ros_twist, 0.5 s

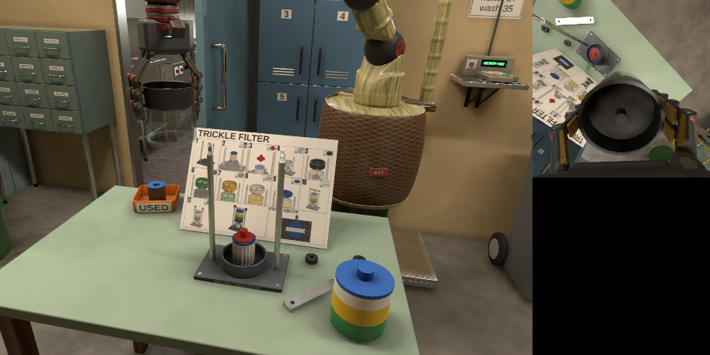R 565 -571 381, 0 0 -100, 60 -80 0, 110. Camera 1337 -331 572, -92 -3 -40, -5 100 4

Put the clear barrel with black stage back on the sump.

twist: {linear: {x: 0.031, y: 0.220, z: 0.062}, angular: {x: 0.00, y: 0.00, z: 0.00}}
gripper: {position: 0.100}
